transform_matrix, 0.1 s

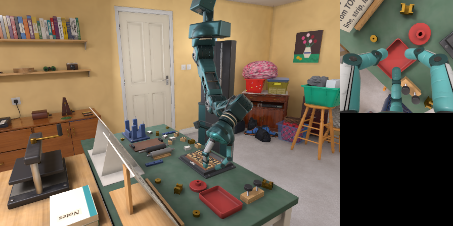R 556 297 149, 23 -22 -95, -96 11 -26, 36, tips 0 -26 152, 23 13 152, -23 13 152. Base. Camera 1180 605 526, -76 -60 -26, -61 79 -3
matrix: -0.163 -0.959 0.233 0.556 -0.970 0.112 -0.216 0.297 0.181 -0.261 -0.948 0.149; gripper: 0.036; thumb: 0.000 -0.026 0.152; index: 0.023 0.013 0.152; middle: -0.023 0.013 0.152
base: 0.000 0.000 0.000

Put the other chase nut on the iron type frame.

matrix: -0.163 -0.959 0.232 0.557 -0.970 0.112 -0.216 0.296 0.181 -0.260 -0.949 0.149; middle: -0.023 0.014 0.152
base: 0.025 0.000 -0.005
